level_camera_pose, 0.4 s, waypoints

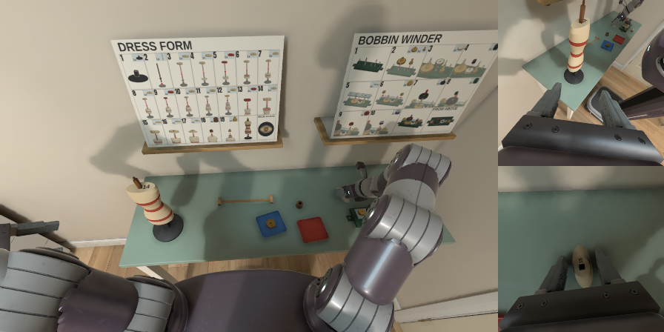R 409 782 499, -14 87 47, 96 1 28, 54. L -483 524 193, 65 61 45, 57 0 -82, 71. Base. Camera 800, 0 77 63, 100 0 0
R602696375486587547596501528054 L379631298565561545557500418071 B500500500

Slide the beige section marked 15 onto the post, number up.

R602696375486587547596500528048
